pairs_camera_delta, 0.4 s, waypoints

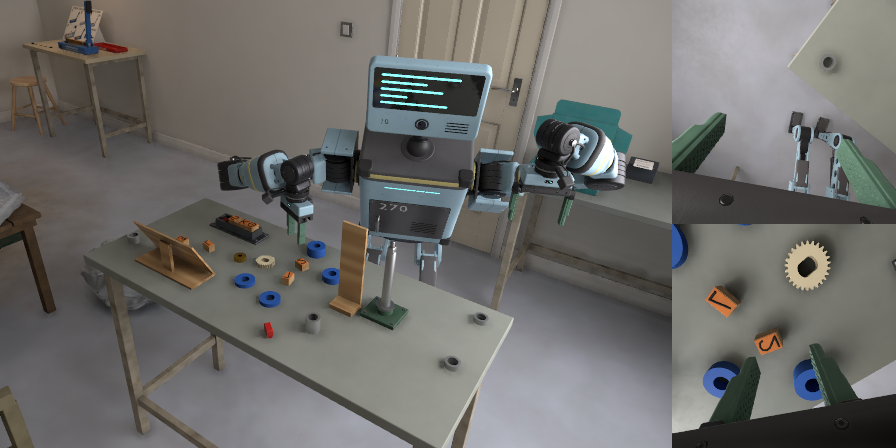R -117 33 1476, -6 87 49, -54 -44 72, 50. L 497 -17 1254, -4 87 49, -99 -11 12, 110. Base. Camera 858, 5 -87 -49

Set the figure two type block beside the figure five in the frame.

R: position x=+14 y=+34 z=+3 rotation rx=+0.3 ry=-6.8 rz=-4.4 | L: position x=+0 y=-1 z=+0 | base forward=+0 left=+0 turn_left=+0.0
